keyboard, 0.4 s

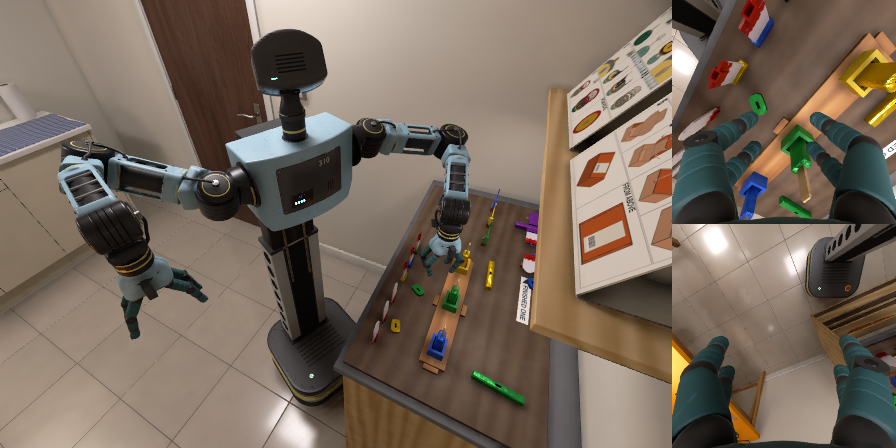R -360 529 356, 0 100 0, 80 0 60, 112, tips 19 -66 131, 19 66 131, -19 66 131, -19 -66 131. L 293 737 627, 0 100 0, 99 0 15, 53, tips 19 34 131, 19 -35 131, -19 -34 131, -19 34 131. Base. Camera 1725, -2 66 75, 100 3 0

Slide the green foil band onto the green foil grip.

L> a30 f50 s17 q12 x1
